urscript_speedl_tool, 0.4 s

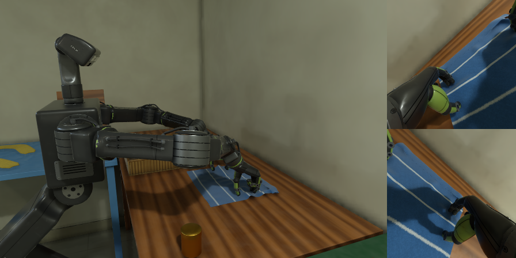R 191 473 926, 1 100 1, 92 -1 38, 49, tips 15 14 124, 24 78 125, 6 78 125, -10 40 66, -21 39 60. L 116 473 1165, 1 100 -1, -98 1 -21, 49, tips 15 -14 124, 24 -78 125, 7 -78 125, -10 -40 66, -22 -39 59. Base. Camera 488, 0 24 97, 100 2 0

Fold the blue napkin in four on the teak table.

speedl(in_tool([0.000, -0.012, 0.000, 0.00, 0.00, 0.00]), a=5) # right
rq_move(160) # right
set_thumb([-0.001, 0.011, 0.000]) # right
set_index([0.000, -0.016, 0.000]) # right
set_middle([0.000, -0.016, 0.000]) # right
set_ring([0.000, 0.000, 0.000]) # right
set_little([0.000, 0.000, 0.000]) # right
speedl(in_tool([0.002, 0.013, -0.003, 0.00, 0.00, 0.00]), a=5) # left
rq_move(159) # left
set_thumb([-0.001, -0.011, 0.000]) # left
set_index([0.000, 0.013, 0.000]) # left
set_middle([0.000, 0.016, 0.000]) # left
set_ring([0.000, 0.000, 0.000]) # left
set_little([0.000, 0.000, 0.000]) # left
set_base([0.000, 0.000, 0.000])
